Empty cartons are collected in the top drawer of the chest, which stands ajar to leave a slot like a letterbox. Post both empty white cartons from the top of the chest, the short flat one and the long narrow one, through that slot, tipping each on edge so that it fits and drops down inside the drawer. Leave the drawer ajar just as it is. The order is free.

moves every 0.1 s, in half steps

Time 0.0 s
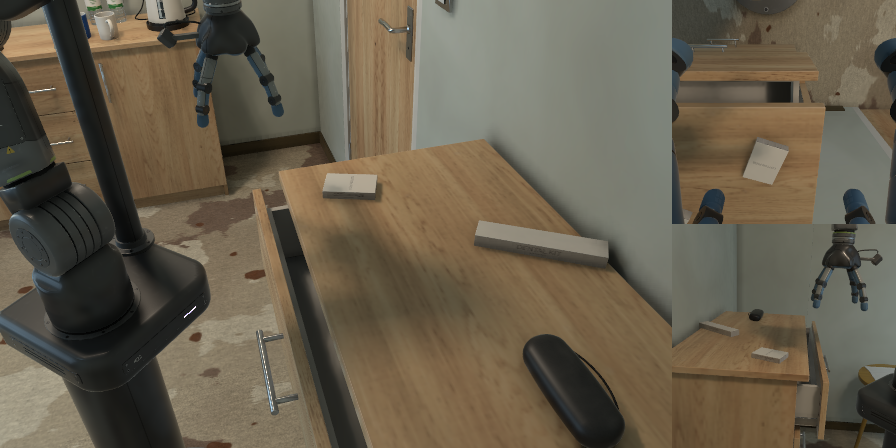C537 R451607478500600500550500587150t500414647i586500647m500586647r414500647e366562450

hold
R500500500500484500500t500503501i496500501m500496501r504500501
R500500500500458500500t500510503i486500504m500486504r514500504e500500500
R500500500500422500500t500503501i495500502m500495502r505500502e500500500
R500500500500392500500t500509502i486500503m500486503r514500503e498500504
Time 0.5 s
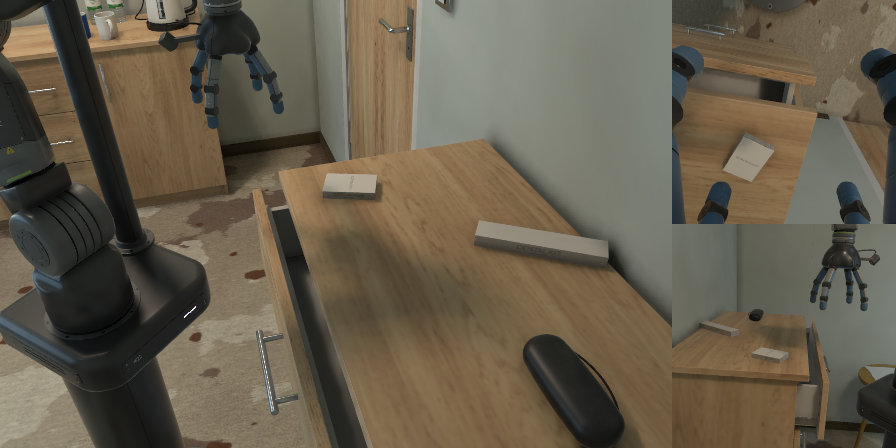C537 R451607478500600500526500596141t500420649i577500649m500577649r423500649e366562450

R500500500500370500500t500498499i501500499m500501499r499500499e499500502
R500500500500360500500t500504501i493500501m500493501r507500501e499500502
R500500500500358500500t500493497i511500496m500511496r489500496e500500500
R500500500500356500500i510500497m500510497r490500497e500500500
R500500500500356500500e500500500
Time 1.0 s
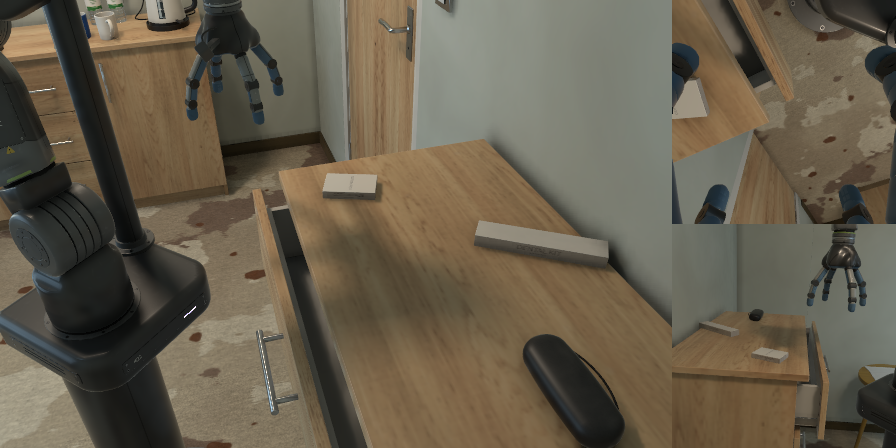C537 R451607478500600500444500583145t500418647i580500648m500580648r420500648e366562450

R500500500500356500500e500500500
R500500500500356500500e499500502
R500500500500356500500e499500502
R500500500500356500500e497500501
R500500500500356500500e498500499
